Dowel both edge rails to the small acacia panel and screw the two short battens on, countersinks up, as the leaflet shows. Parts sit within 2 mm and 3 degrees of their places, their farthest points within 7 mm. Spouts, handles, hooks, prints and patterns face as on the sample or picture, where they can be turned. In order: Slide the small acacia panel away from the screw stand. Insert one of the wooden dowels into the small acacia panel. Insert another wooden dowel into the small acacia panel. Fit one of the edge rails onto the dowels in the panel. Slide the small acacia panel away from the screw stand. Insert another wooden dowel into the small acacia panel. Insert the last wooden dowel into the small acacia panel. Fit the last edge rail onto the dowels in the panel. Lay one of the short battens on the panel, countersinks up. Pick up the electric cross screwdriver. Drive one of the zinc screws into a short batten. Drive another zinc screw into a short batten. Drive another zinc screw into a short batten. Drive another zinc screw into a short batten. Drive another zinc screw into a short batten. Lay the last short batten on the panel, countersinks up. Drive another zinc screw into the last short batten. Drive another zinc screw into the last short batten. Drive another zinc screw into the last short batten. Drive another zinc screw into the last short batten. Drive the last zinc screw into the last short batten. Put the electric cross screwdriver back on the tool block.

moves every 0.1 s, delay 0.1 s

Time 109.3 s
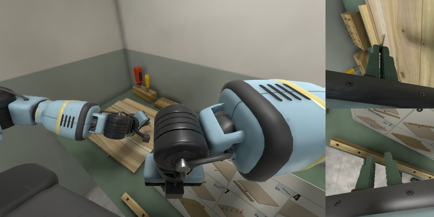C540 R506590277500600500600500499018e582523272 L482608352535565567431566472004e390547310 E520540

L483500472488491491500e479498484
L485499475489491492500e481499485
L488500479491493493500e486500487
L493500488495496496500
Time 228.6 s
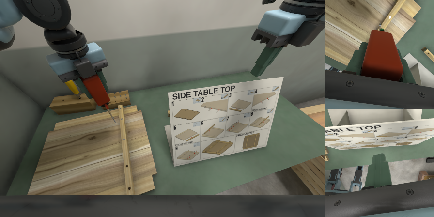C550 R562546319500600500594500534000e620514274 L451564319499600504576498565042e386507277 E500550

L522497454499489499500e501498499
L521497454499489499500
L520498453498488499500e505499503
L519497452498488500500e506496503
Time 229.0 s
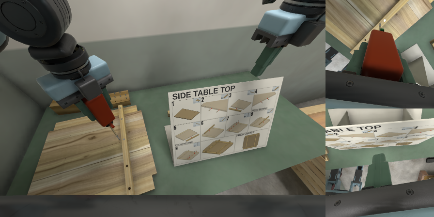C550 R562546319500600500594500534000e620514274 L461563299500600503564498577042e386505275 E500550

L517499454499489500500e508490501
L513507465499492499500e508492501
L508514479499495499500e506499504
L503512491499497500500e504501504
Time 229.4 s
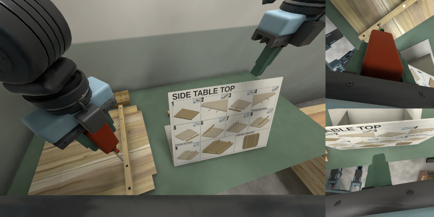C550 R562546319500600500594500534000e620514274 L467565282500600501552499585042e389502276 E500550

hold
L501499500
hold
hold
